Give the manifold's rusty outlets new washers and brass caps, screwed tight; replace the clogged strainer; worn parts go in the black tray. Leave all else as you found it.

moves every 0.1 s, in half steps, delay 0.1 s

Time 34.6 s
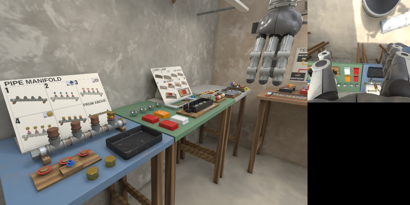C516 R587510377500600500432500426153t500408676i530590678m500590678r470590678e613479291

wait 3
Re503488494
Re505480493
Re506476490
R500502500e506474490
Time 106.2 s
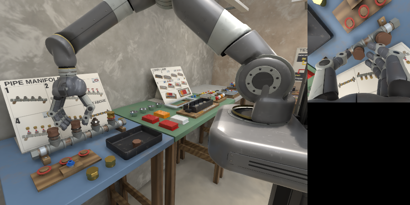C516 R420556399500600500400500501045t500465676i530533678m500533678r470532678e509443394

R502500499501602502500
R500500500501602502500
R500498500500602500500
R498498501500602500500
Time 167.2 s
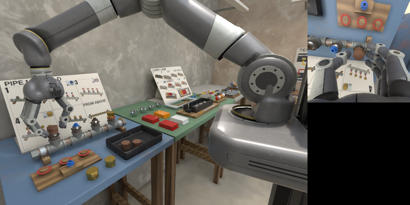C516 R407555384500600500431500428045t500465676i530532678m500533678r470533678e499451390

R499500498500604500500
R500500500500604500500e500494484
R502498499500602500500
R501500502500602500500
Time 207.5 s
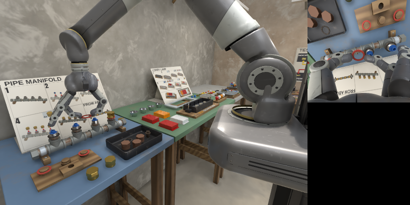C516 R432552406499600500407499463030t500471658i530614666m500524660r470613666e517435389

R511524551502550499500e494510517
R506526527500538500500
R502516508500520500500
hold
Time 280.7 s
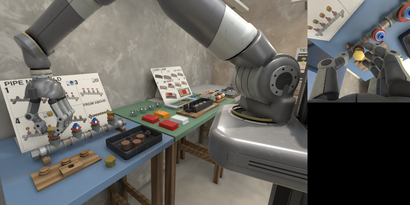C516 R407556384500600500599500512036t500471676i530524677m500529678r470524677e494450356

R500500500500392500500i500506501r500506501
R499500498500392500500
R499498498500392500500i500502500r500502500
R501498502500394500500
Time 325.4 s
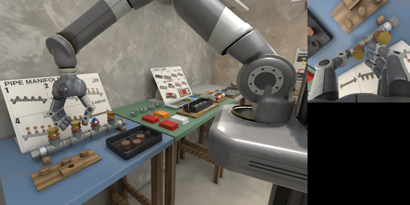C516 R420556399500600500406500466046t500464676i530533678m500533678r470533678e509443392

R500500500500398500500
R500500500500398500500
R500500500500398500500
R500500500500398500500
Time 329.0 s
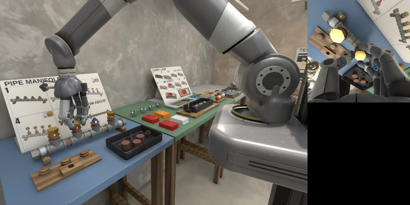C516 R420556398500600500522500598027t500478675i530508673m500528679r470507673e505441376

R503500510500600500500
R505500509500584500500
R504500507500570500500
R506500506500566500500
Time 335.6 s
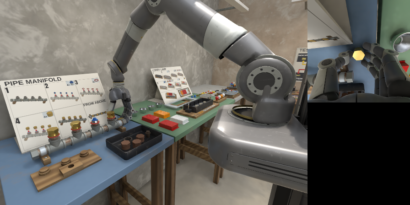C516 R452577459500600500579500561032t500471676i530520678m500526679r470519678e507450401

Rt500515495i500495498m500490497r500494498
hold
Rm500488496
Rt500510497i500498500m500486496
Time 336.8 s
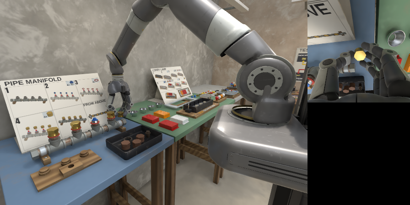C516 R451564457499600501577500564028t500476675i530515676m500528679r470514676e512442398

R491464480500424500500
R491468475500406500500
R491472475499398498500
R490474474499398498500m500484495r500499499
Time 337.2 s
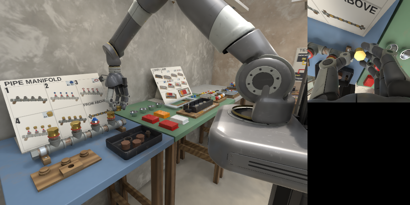C516 R449557453500600501535500594028t500476675i530515676m500528679r470514676e516439397

R489476472500398500500
R487476468500398500500
R487480468499398498500
R487484468499398498500
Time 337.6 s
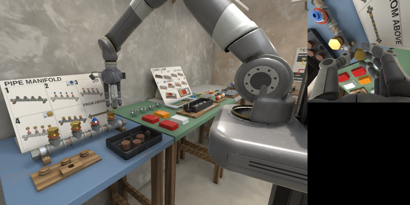C516 R446551446500600501450499586028t500476675i530515676m500528679r470513675e521436399

R487484468498396501500
R487484466498398501500
R486488464499398498500
R486490464499398498500
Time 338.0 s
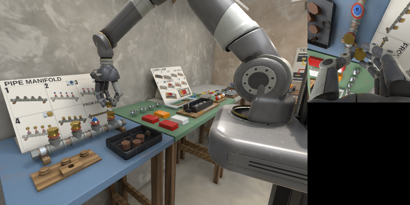C516 R444548439499600500406499534028t500476675i530515676m500528679r470513675e523435399

R485492465500398500500e511500515
R486492467500398500500
R487494468500398500500
R486496467500398500500
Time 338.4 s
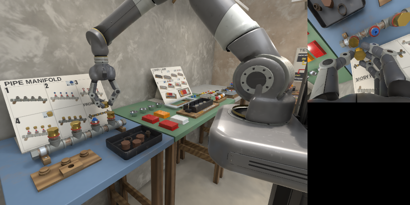C516 R440546431500600500414500449028t500476675i530515676m500528679r470513675e525435402

R488498467500398500500
R488500467498398501500
R488502470499398498500
R489502472500398500500
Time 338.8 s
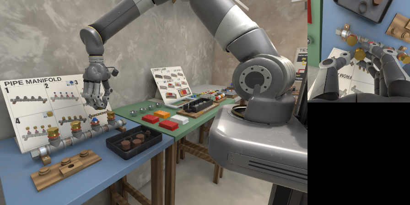C516 R437545424500600500476500403028t500476675i530514676m500528679r470513675e525437405

R490502474500398500500
R492504477500400500500
R490506478500410500500
R490510478500428500500
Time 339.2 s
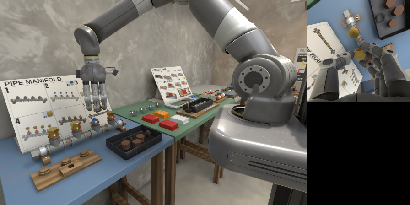C516 R435546418500600500550500413028t500476675i530514676m500528679r470513675e525439408

R493516479500460500500
R496524484
R495518491t500509498i500499500m500483495
R498504497498500501500
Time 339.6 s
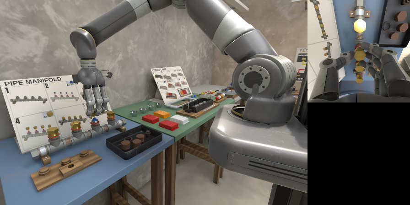C516 R433550414500600500570500429028t500476675i530514676m500528679r470513675e523441409

R502498499
hold
hold
hold
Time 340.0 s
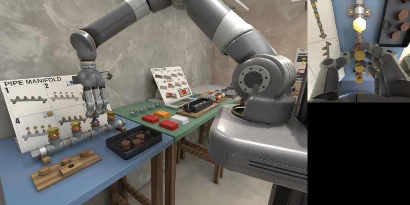C516 R433551414500600500570500429028t500476676i530514676m500527679r470513675e523441409

R500508500
R502516499
R502520499
R500516500
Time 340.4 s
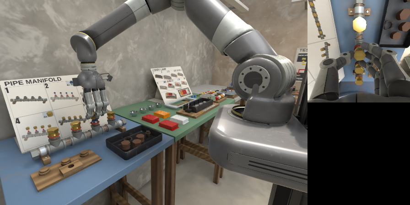C516 R433553414500600500570500429028t500476676i530514676m500527679r470513675e523442410

R500508500
R500502500
hold
hold
R502500499502544499500e499498494
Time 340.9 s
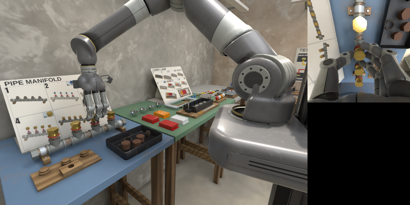C516 R433554414500600499570500429028t500475676i530514676m500527679r470513675e522442410

R502502499502588499500
R502502499500602500500
R502500499501602502500t500511496r500499500
R502500499500604500500
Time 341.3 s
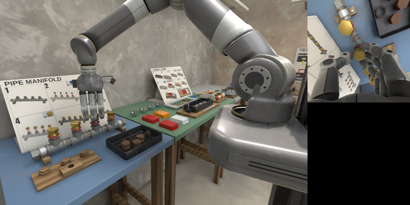C516 R434555414500600500516500401028t500475676i530514676m500526679r470513675e521440405

R499500498500604500500
R499500498500604500500
R499500498500604500500
R499500498500602500500
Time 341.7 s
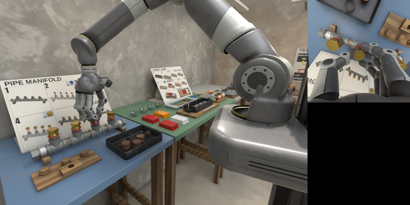C516 R434555414500600500440500420028t500475676i530514676m500526679r470512675e519438400

R499500498500602500500
R497500499500602500500
R497500499500604500500
R497500499502604499500
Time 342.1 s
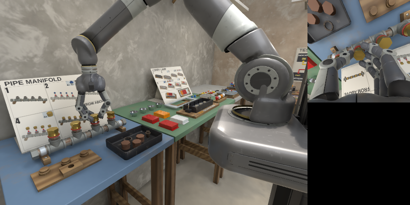C516 R434555414500600499401500486028t500474676i530514676m500526679r470512675e517436394

R498500501502604499500
R498500501500604500500
R498500501501606502500
R498500501501608502500e493498479
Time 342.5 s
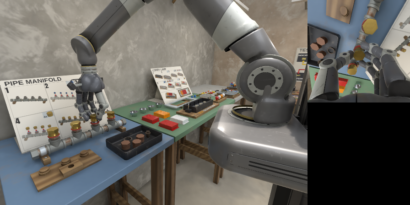C516 R434555413500600500415500553028t500474676i530514676m500526679r470512675e516436389

R498500501500608500500
R498500501500608500500
R498500501500610500500
R499500503500608500500
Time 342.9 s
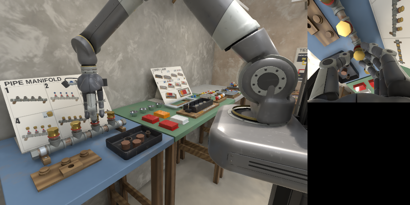C516 R434555413500600500482500598028t500474676i530514676m500526679r470512675e514435384

R499500503500608500500
R499500503500608500500
R501500502500610500500
R501500502500608500500
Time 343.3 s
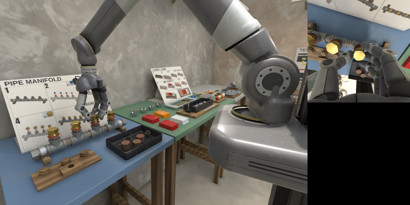C516 R434555413500600500568500573028t500474676i530514676m500526679r470512675e510436376

R501500502500608500500
R501500502500592500500t500508498m500491498
R501500502500550500500t500501500m500498500
Rt500499500i500501500m500501500r500501500
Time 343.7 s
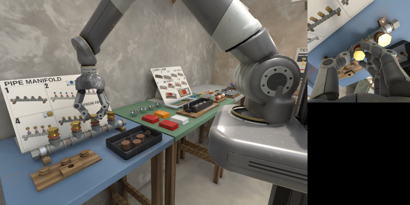C516 R434555413500600500600500509029t500474676i530514676m500526679r470512675e508437370

R503500501500496500500t500497500i500503500m500502500r500503500
R503502501500474500500t500497499i500505500m500504499r500505500
R500500500500434500500t500494500i500510501m500506500r500510501
R500500500500404500500t500490499i500515501m500507499r500516502e512494533
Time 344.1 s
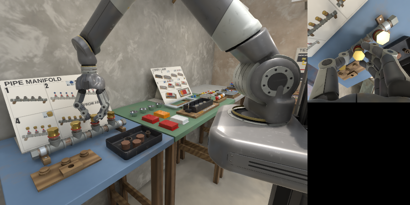C516 R434555414500600500598500522035t500471676i530517676m500529679r470515675e509436372

R500500500500394500500t500492499i500514501m500504499r500515502
R500500500500392500500t500497500i500510501m500501500r500511502
R500498500500392500500r500506501
R500498500500394500500
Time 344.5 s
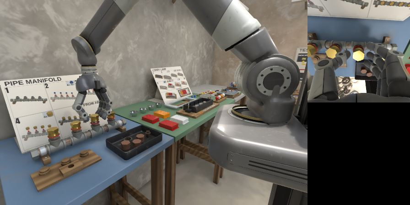C516 R434555414500600500560500580047t500463676i530531677m500534678r470530677e511436378

R500500500500394500500t500501500
R500500500500392500500r500501500
R500500500500392500500
R500500500500394500500
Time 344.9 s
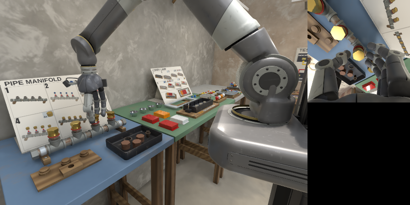C516 R434555414500600501471499596046t500464676i530533678m500533679r470532678e514435385

R500500500499394498500
R500500500499394498500
R501500502500392500500
R503500501500392500500e513504534
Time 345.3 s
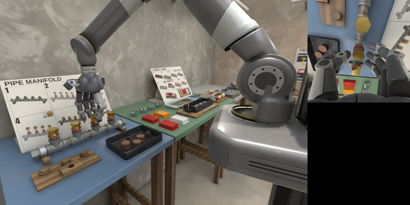C516 R434555413500600500415500553046t500464676i530533678m500533679r470533678e515436389

R500500500500392500500
R498500501500394500500
R500500500499394498500
R502500499499394498500
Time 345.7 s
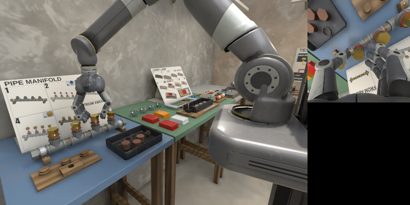C516 R434555414500600500407500464046t500464676i530533678m500533679r470533678e518437397

R500500500500394500500
R500500500500396500500
R500500500500396500500
R500500500500398500500
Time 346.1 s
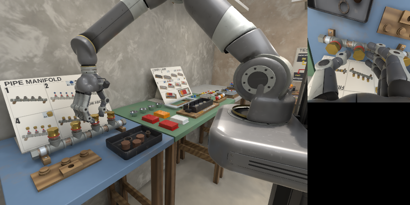C516 R434555414500600500453500412046t500464676i530533678m500533679r470533678e520438401

R500500500500398500500t500504500i500496500m500495499r500496500
R500500500500398500500t500505500m500494499
R500500500500402500500t500505500i500496500r500495500
R500500500500434500500t500505500i500496500m500495500r500496500
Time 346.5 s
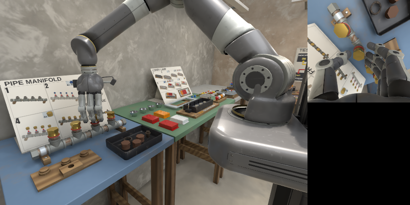C516 R434555414500600500530500405040t500467676i530530678m500530678r470530678e522440407

R500500500500474500500t500505500i500496500m500496500r500496500
Rt500505500i500496500m500496500r500496500
Rt500502499i500501500m500499500r500501500
R500500500500504500500t500506498i500499499m500497499r500498499
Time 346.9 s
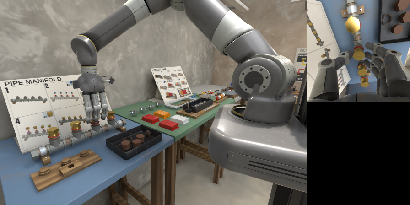C516 R434555413500600500557500418031t500472676i530526678m500526678r470526678e522441409

R500498500500536500500t500513495i500495498m500493497r500495498
R500498500500578500500t500521492i500490497m500489496r500490497e497494486
R502496499500600500500t500524490i500489497m500486496r500489497
R501496497500604500500t500521491m500485496
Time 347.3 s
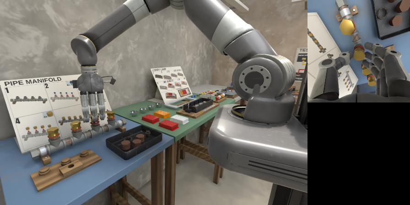C516 R434555414500600500531500405029t500475675i530522676m500527678r470521676e522441407

R502496495500604500500t500519492i500495499m500482495r500495499
R499496494500602500500t500515494i500499500m500485496r500499500
R499496494500602500500t500511496i500502501m500487497r500502501
R497496495500604500500t500509498i500504502m500489498r500504502
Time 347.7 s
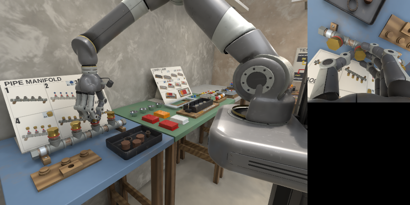C516 R434555414500600500454500411028t500477674i530514674m500528678r470514674e520439402

R497496495500604500500t500506498i500505502m500490498r500505502
R496496498502604499500t500505499i500504502r500505502
R496498498502604499500t500503499i500505501m500493498r500505501
R497498499501604502500t500503499i500504501m500494499r500504501
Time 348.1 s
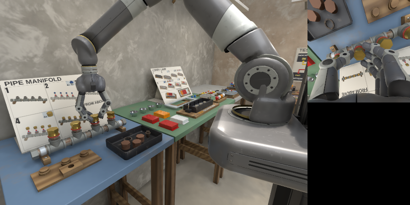C516 R434555414500600500404500471029t500475675i530518676m500527678r470518676e518437396

R499498498501604502500t500503499
R500498500500604500500t500505499m500494499
R498498501500606500500t500507498i500499500m500492498r500499500e493498479
R498498501500608500500t500508498
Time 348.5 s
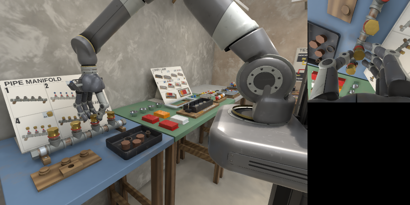C516 R434555413500600500418500557030t500473676i530522677m500526679r470522677e515436389

R500500500500608500500
R500500500500608500500t500507498m500493498
R498498501502608499500t500506498m500494498
R499500503502608499500t500504499i500501501r500501501
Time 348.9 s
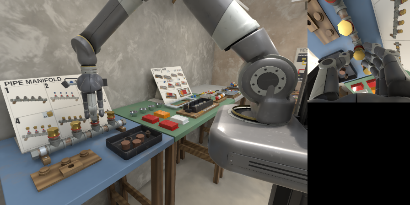C516 R434555413500600499476501597029t500474676i530521677m500526679r470521677e514435384

R501500502501608502500m500495499
R501498502501608502500t500503499i500502500r500502500
R501498502500608500500i500501500r500501500
R501500502500608500500t500503499i500501500m500496499r500501500
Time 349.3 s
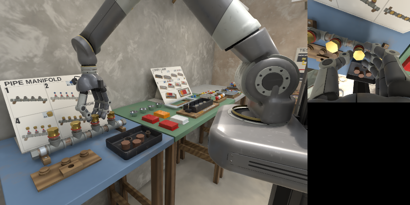C516 R434555413500600500556500583030t500473676i530522678m500526679r470522678e511435378

R500500500500608500500m500495498e489504476
R500500500500600500500m500496499
R500500500500562500500t500501500m500499500
R500500500500522500500t500499500m500501500
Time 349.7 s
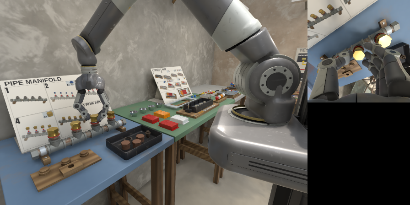C516 R434555414500600500599500511030t500473676i530523678m500526679r470522678e509436371

R501500502500500500500t500498500i500502500m500502500r500502500
R501500502500484500500t500496500i500504500m500503500r500504500
R500500500500446500500t500495500i500505500m500504500r500505500
R502500499502410499500t500493499i500508500m500506499r500508500
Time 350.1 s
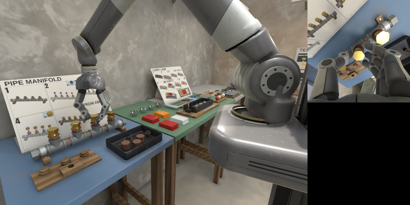C516 R434555414499600500599501512034t500471676i530524678m500528679r470524678e509436372

R500498500502394499500t500495499r500507500
R499498498500394500500i500505500m500503499
R500500500498394501500t500499500m500501500
R502500499499392498500
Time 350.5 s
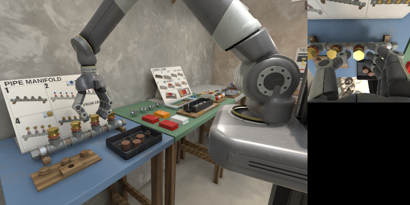C516 R434555413500600500557500583046t500465676i530532678m500533678r470532678e512435379

R500500500500392500500r500501500
R500500500500392500500
R501500502500394500500
R500500500500394500500
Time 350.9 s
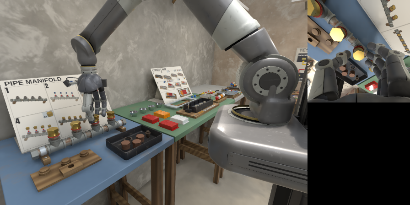C516 R434555414500600501477499597046t500464676i530533678m500534678r470533678e514435384

R500500500499394498500
R500500500499392498500e511504535
R500500500500392500500
R501500502500394500500
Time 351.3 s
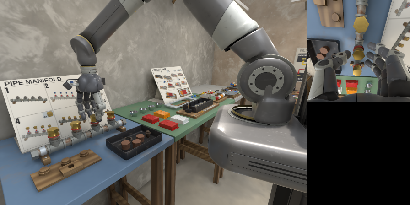C516 R434555413500600500418500558046t500464676i530533678m500534678r470533678e515436389

R500500500500394500500
R500500500500392500500
R500500500500394500500
R500500500499396498500
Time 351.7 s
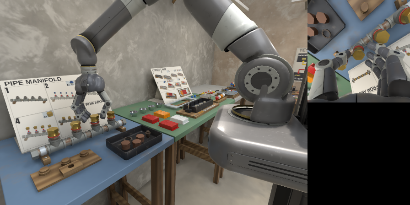C516 R434555414500600500405500470046t500464676i530533678m500534678r470533678e518437397

R500500500499396498500
R500500500500398500500
R502500499500398500500
R500500500500398500500
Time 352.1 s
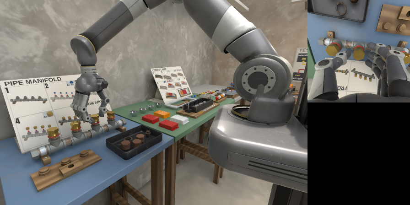C516 R434555413500600500455500411046t500464676i530533678m500534678r470533678e520439402

R498500501500398500500t500501500m500499500
R501500502500398500500t500505500i500496500m500495500r500491500
R502500499500398500500e511514531
R500500500500418500500t500505500i500496500m500495500r500496500
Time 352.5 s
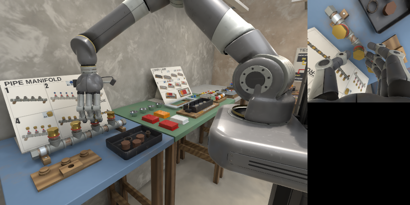C516 R434555414500600500522500402044t500465676i530532678m500532678r470532678e521440406

R498500501500458500500t500505500i500496500m500495500r500496500
R499500498t500505500i500496500m500495500
Ri500496500m500496500
Rt500503499i500499500m500498499
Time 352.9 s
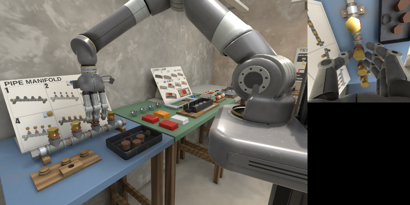C516 R434555413500600500557500418032t500471676i530527678m500527678r470525678e522442410

R500500500500522500500t500514495i500495498m500493497r500494498
R500500500500562500500t500523491i500490497m500488496r500489497
R500500500500592500500
R501498497500604500500i500493498m500485496r500493498
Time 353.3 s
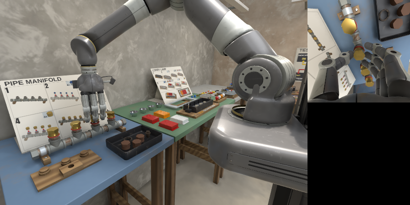C516 R434555414500600500529500404028t500476675i530520676m500527678r470517676e521441407

R502498495500606500500t500515495i500498500m500486497r500498500
R502498495500604500500t500511497i500502501m500488498r500501501
R500498496500604500500t500507498i500504502m500490498r500504501
R498498497500604500500t500504499i500505502m500492499r500505502
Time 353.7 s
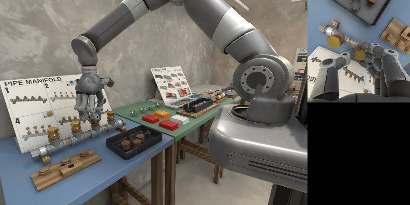C516 R434555414500600500461500408028t500476675i530516675m500528678r470514675e520439403

R498500497500604500500t500502499i500505501m500493498r500506501
R498500497500604500500t500502499i500504501m500494498r500505501
R499500498500604500500t500502500i500504501m500495499
R499500498500604500500t500504499i500502501m500495499
